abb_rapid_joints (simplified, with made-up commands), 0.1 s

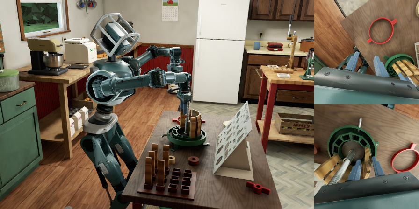R joints 106 9 -106 85 -73 77 42, 457 22 181, 1 2 -100, -51 86 1, 32. L joints 127 68 -108 120 -70 98 -81, 360 289 282, 1 0 -100, 74 -68 1, 44. Torso joints 411. Base. Camera 616 -1592 799, -18 92 -34, 98 20 2
T_ROB_R: MoveAbsJ [105.7,8.8,-106.1,85.4,-73.3,77.1,42.3], v10, fine, tool0;
T_ROB_R: g_MoveTo 32.2;
T_ROB_L: MoveAbsJ [127.1,68.2,-107.8,120.4,-70.1,97.5,-81.0], v10, fine, tool0;
T_ROB_L: g_MoveTo 43.8;
Set_torso [411.5];
Set_base [0.0,0.0,0.0];

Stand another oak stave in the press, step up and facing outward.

T_ROB_R: MoveAbsJ [106.1,8.8,-105.8,85.3,-73.0,77.5,42.3], v20, fine, tool0;
Set_base [0.0,0.1,0.0];
